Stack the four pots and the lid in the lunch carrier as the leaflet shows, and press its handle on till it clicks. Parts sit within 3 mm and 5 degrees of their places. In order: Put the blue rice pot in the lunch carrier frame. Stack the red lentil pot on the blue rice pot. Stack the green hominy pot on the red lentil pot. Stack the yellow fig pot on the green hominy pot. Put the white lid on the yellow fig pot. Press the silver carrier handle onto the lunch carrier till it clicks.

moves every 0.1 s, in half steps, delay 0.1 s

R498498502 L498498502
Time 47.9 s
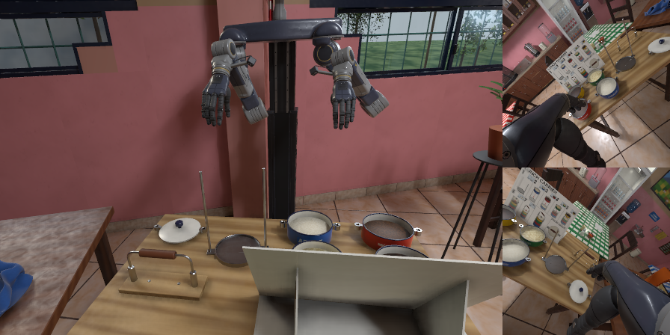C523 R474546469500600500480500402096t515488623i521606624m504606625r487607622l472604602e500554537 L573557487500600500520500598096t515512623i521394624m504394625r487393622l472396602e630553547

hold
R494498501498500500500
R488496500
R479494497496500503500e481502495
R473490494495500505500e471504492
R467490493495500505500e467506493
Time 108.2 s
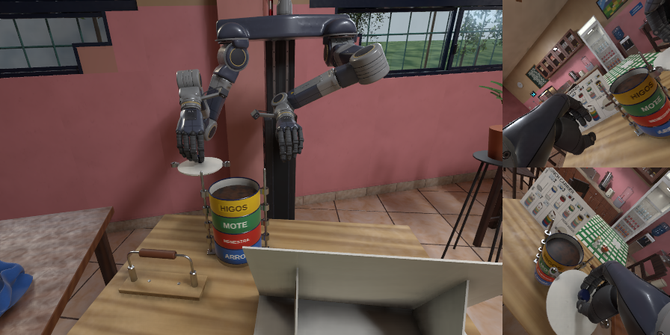C523 R460565436500600500513500401019t515529624i521563625m504563625r488557622l472559609e444564519 L522572443501587451501549587020t515470624i521435625m505436626r488435621l472433609e587509465

R570434450500496500500
R572450438500496500500
R569476426500496500500
R562500421498496500500
R544518433498496498500e517480460
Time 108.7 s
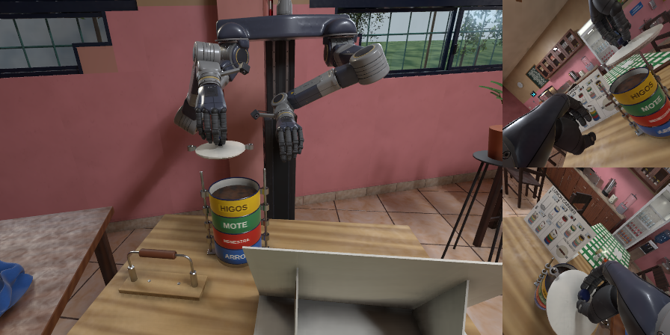C523 R480550418500600501517501402019t515529624i521563625m504563625r488557622l472559609e442548490 L522572443501587451501549587020t515470624i521435625m505436626r488435621l472433609e587509465

R526522451
R511514475
hold
hold
hold
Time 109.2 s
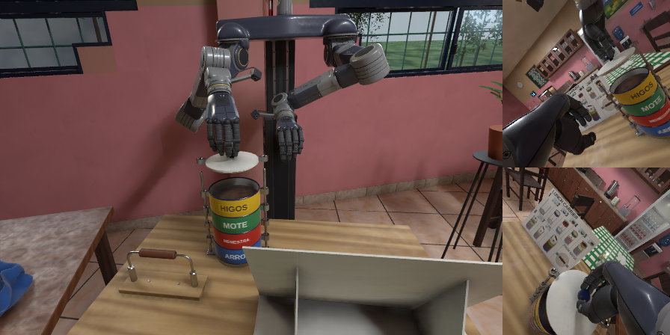C523 R485554408500600500519500402019t515529624i521563625m504563625r488557622l472559609e444547487 L522572443501587451501549587020t515470624i521435625m505436626r488435621l472433609e587509465

hold
hold
R502516500498496502500
R502532500498494502500
R502536502
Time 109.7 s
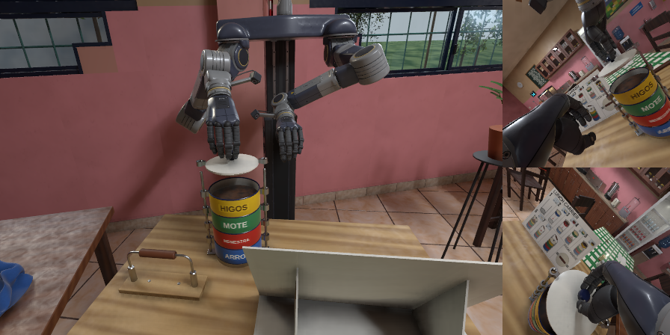C523 R485556408500600499521499402019t515529624i521563625m504563625r488557622l472559609e444548488 L522572443501587451501549587020t515470624i521435625m505436626r488435621l472433609e587509465

R502534502
R502542502
R502550502
R502544502
R502532502
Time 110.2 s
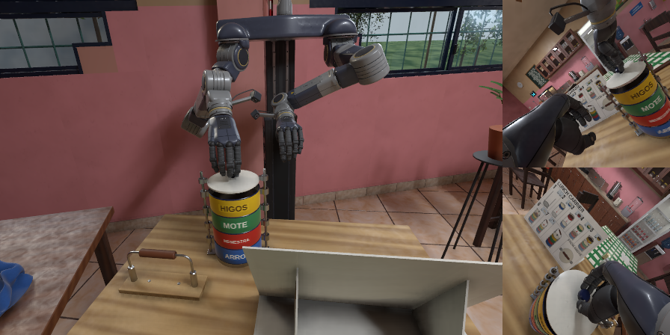C523 R485569408500600499522499402019t515529624i521563625m504563625r488557622l472559609e446554494 L522572443501587451501549587020t515470624i521435625m505436626r488435621l472433609e587509465

R502516502
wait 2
Rt500508498i500495499m500497499
Rt500499500i500499500m500499500
Rt500498500i500501500m500502500r500502500l500502500
Rt500497500i500503500m500503500r500503500l500503500
Rt500497500i500504500m500504500r500505500l500505500
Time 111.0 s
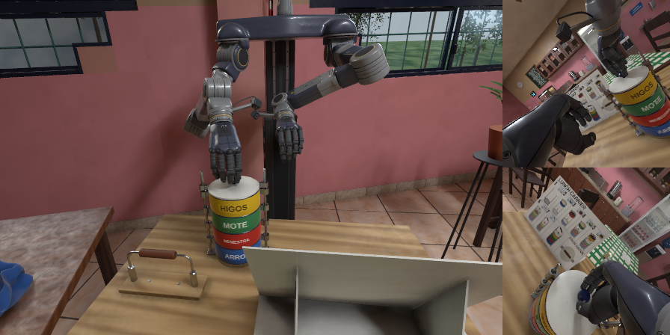C523 R485572408500600499521499402022t515527624i521564625m503564625r488558622l472560609e447556496 L522572443501587451501549587020t515470624i521435625m505436626r488435621l472433609e587509465

Rt500494500i500507500m500508500r500510500l500509500
Rt500496500i500506500r500513500l500510500
Rt500497500r500510500l500510500
Ri500502500
hold
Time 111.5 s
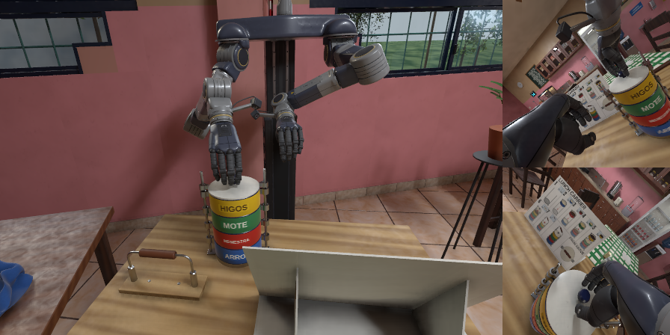C523 R485572408500600499521499402035t515522624i521571625m503572625r488572622l472573609e447556496 L522572443501587451501549587020t515470624i521435625m505436626r488435621l472433609e587509465

Rm501500500
hold
R498486502
R492464497500502502500
R476448485498506502500e481468474
R451444468498510500500
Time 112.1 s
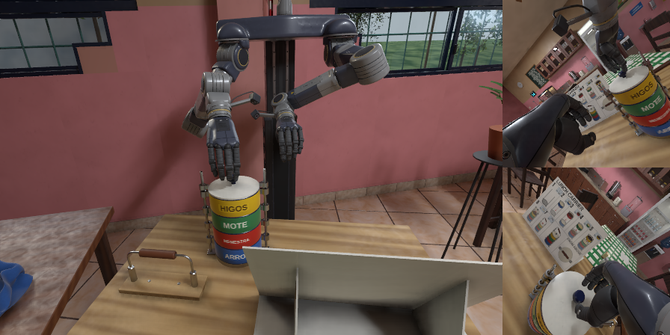C523 R482565406499600498519499402036t515521624i521572625m504572625r488573622l472575609e445552493 L522572443501587451501549587020t515470624i521435625m505436626r488435621l472433609e587509465

R431454455498514498500
R424474448496514498500
R420500448496514500500
R422522448496514502500
R429542453496514502500
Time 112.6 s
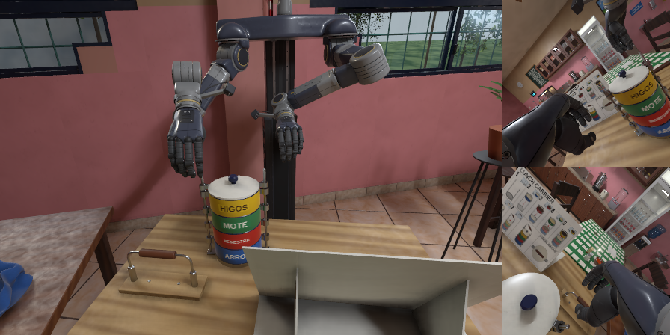C523 R461562392500600497507497400036t515521624i521572625m504572625r488573622l472575609e441545488 L522572443501587451501549587020t515470624i521435625m505436626r488435621l472433609e587509465

R437558458496514500500e500500500
R442572463494514499500e504504502
R450580468494514501500e510508501
R459588473496514502500e514510498
R465590476496514502500
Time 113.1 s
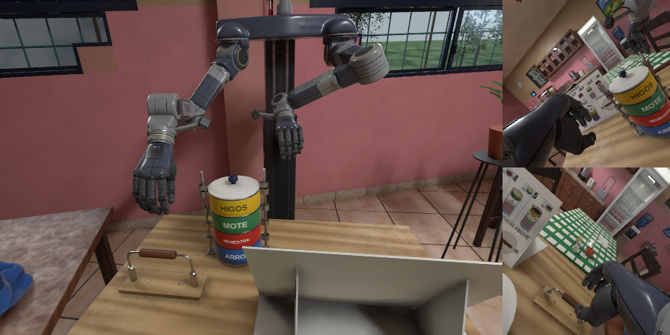C523 R447579382500600494495494400036t515521624i521572625m504572625r488573622l472575609e442546488 L522572443501587451501549587020t515470624i521435625m505436626r488435621l472433609e587509465

R472582483496512502500
R481566490496510502500
R491542495
R498516500
R502500502498502500500
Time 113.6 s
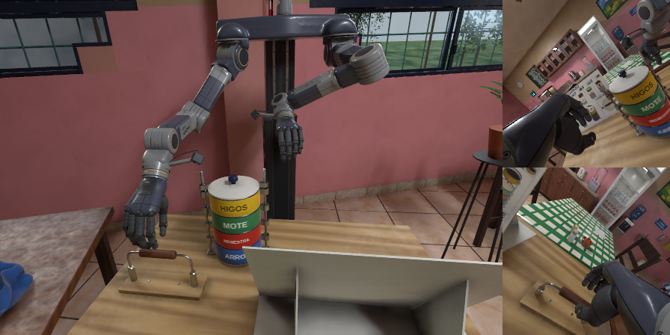C523 R440597378499600492487492401036t515521624i521572625m504572625r488573622l472575609e446548487 L522572443501587451501549587020t515470624i521435625m505436626r488435621l472433609e587509465

hold
hold
R504516502
R504536500
R504542500
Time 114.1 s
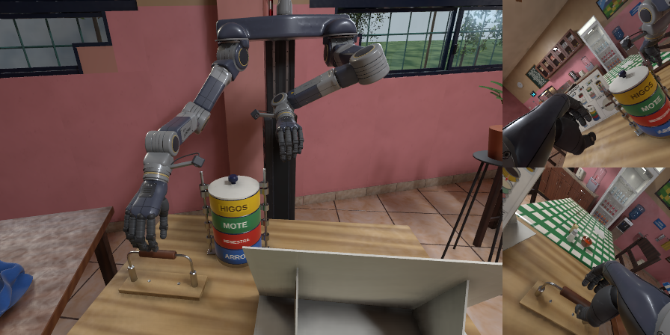C523 R441599378499600491486491401036t515521624i521572625m504572625r488573622l472575609e446548487 L522572443501587451501549587020t515470624i521435625m505436626r488435621l472433609e587509465

R502534500
R502518502
R502504502
hold
hold
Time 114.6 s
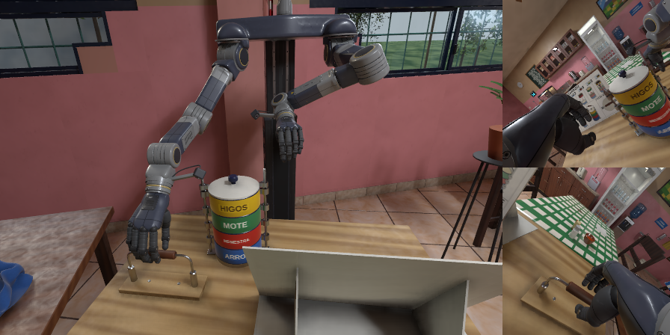C523 R441606377499600491486491401036t515521624i521572625m504572625r488573622l472575609e448549486 L522572443501587451501549587020t515470624i521435625m505436626r488435621l472433609e587509465

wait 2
Rt500505500i500495500m500495500r500495500l500495500
hold
Ri500495500m500495500r500495500l500495500
Rt500504500i500495500m500495500r500494500l500495500
Ri500495500m500495500r500495500l500495500
Rt500503500i500495500m500495500r500494500l501495500
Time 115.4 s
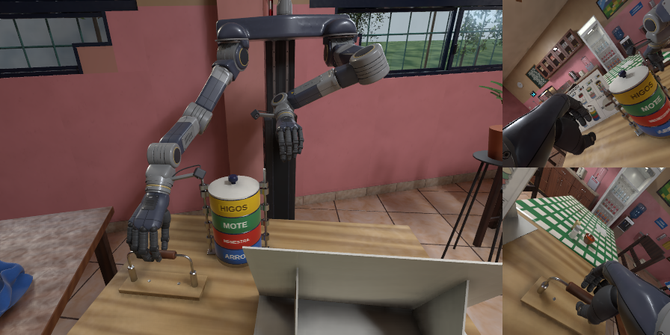C523 R441606377499600491486491401025t515526624i521566625m504566625r488567622l472569609e448549486 L522572443501587451501549587020t515470624i521435625m505436626r488435621l472433609e587509465

Rt500503500i500495500m500495500r500494500l501495500
Rt500504500i500495500m500495500r500494500l500495500
Rt500499500i500495500m500495500r500494500l500495500
Rt500505499i500498499m500499499r500498499l500495500
Rt501514496i499495498m500499499r500498499
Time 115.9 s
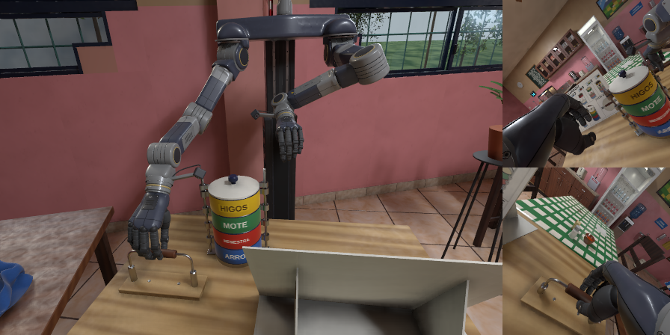C523 R441605377499600491486491401017t515527625i521559626m504559626r487558622l472560609e448549486 L522572443501587451501549587020t515470624i521435625m505436626r488435621l472433609e587509465

Rt502523493i499493497m500498498r500497499
Rt502523493i499491497m500496498r500497499
Rt502522493i500489496m500494498l500499500
Rr501495498
hold
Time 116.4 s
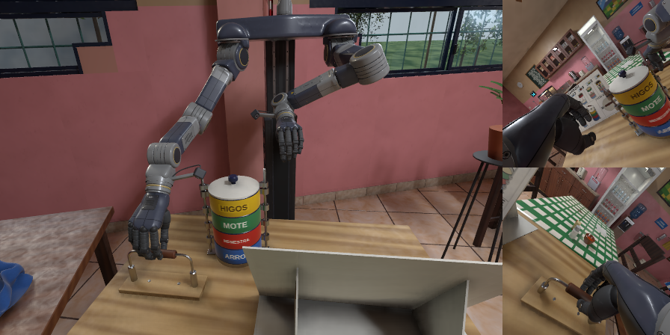C523 R441605377499600491486491401014t515530624i521559625m504560625r487559622l472557609e448549486 L522572443501587451501549587020t515470624i521435625m505436626r488435621l472433609e587509465

hold
R502478502
R502458502
R505440505
R509430509500498502500
R517414512500496500500e480486502
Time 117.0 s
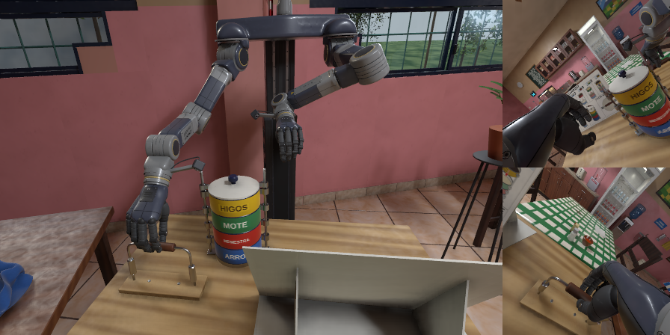C523 R441597378499600491486491401014t516530624i521559625m504559625r488558622l472557609e446548487 L522573443501587451501549587020t515470624i521435625m505436626r488435621l472433609e587509465

R522400515500494500500
R528394519500494500500
R530394522502494500500
R533394524502494500500
R537396527500494500500
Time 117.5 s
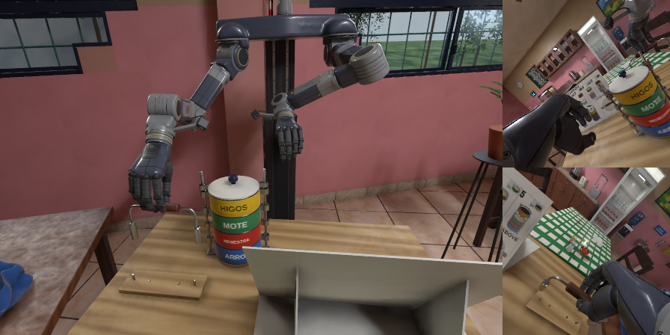C523 R447570382499600491491491401014t516530624i521559625m504559625r488558622l472557609e441544487 L522572443501587451501549587020t515470624i521435625m505436626r488435621l472433609e587509465

R543400531e488472484
R548402534500496500500e488468482
R556410539502494500500
R565420544502494500500t500521493r500498499
R575432549500494500500
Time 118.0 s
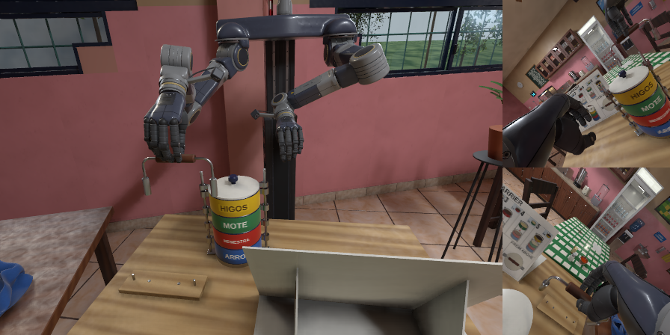C523 R458547389499600491495491401014t516530624i521560625m504559625r488558622l472557609e439539484 L522572443501587451501549587020t515470624i521435625m505436626r488435621l472433609e587509465

R582448556500494500500
R588472559502494500500
R586494559502494500500e517508494
R573508549e514514500
R552514537500496498500e512516501
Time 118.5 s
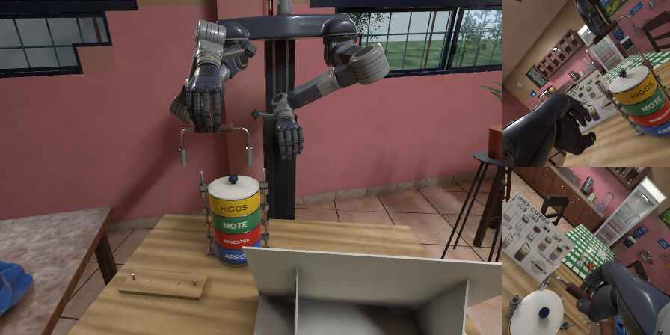C523 R479537404499600491500491400014t516530624i521560625m504559625r487558622l472557609e442539481 L522572443501587451501549587020t515470624i521435625m505436626r488435621l472433609e587509465

R528510521t499521492
hold
R504498502
hold
hold
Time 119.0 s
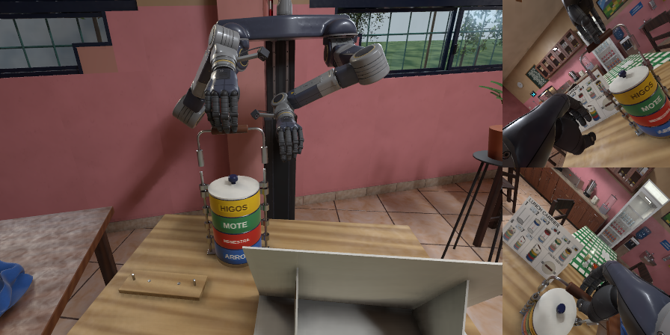C523 R486539408500600491502491400014t516531624i521560625m504560625r487558622l472557609e444541482 L522572443501587451501549587020t515470624i521435625m505436626r488435621l472433609e587509465

R502498502
R502504500502498502500
R502512496505492505500
R502522496505490505500
R502532498
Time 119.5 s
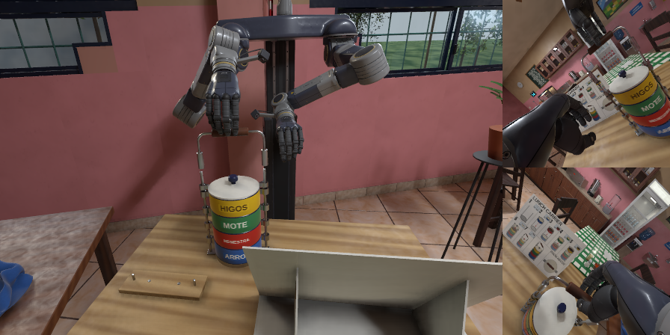C523 R486542408499600494506494400014t516531624i521560625m504560625r487558622l472557609e444541482 L522572443501587451501549587020t515470624i521435625m505436626r488435621l472433609e587509465

R502540502
R502544504
R502536504
hold
R502502502
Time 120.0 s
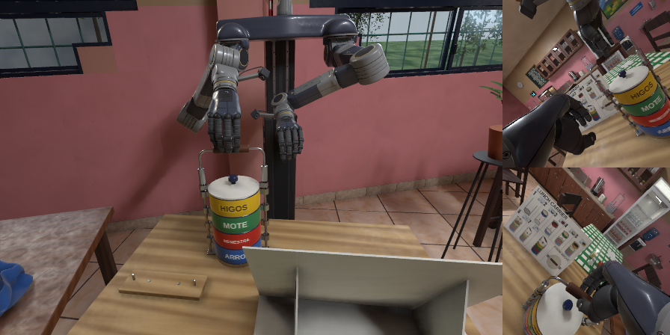C523 R486552408498600494507494400014t516531624i521560625m504560625r487558622l472557609e445547487 L522572443501587451501549587020t515470624i521435625m505436626r488435621l472433609e587509465

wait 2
R502500502t500531487i499483493m500491495r501496499
R502504502t502538481i498479490m501489494r501495498
R502510502t502539480i498478490
R502516502t503540480i500477490m501488494l500498500
R500520502
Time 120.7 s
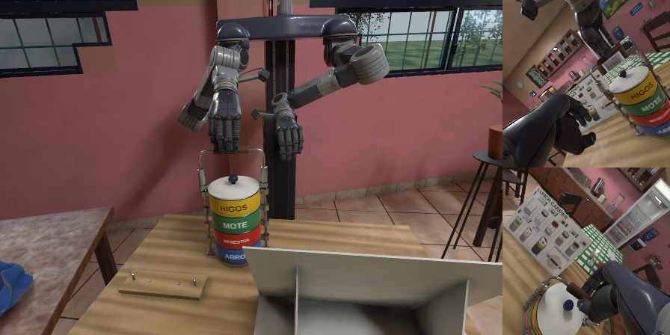C523 R487552408498600493507493400013t514531624i517559625m504559625r488558621l472557609e445548487 L522572443501587451501549587020t515470624i521435625m505436626r488435621l472433609e587509465

R500526502
R500528502
Rt506539480m500488495
R498526500
hold
hold
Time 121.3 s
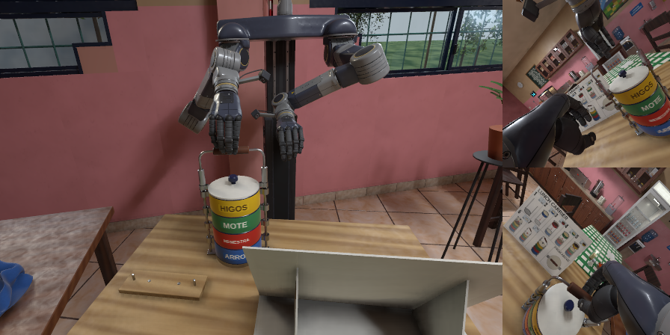C523 R487553408498600492508492401013t514532623i516559625m503559625r488558621l472555609e445548487 L522572443501587450501549587020t515470624i521435625m505436626r488435621l472433609e587509465

R498520500504502500500
R498514500
R498508500
R498500502
R498496502e494492499
